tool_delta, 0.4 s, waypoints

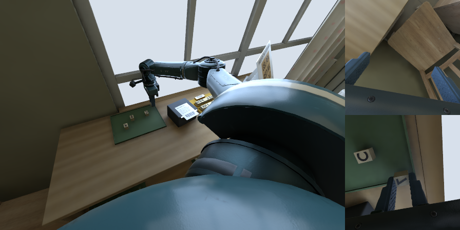R -116 472 574, 0 100 0, -42 0 91, 23. L -507 242 124, 0 100 0, -65 0 -76, 110. Base. Head -50 45. Camera 1292, 0 71 71, 100 0 0

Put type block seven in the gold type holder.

R481486455500500535477 B500500500
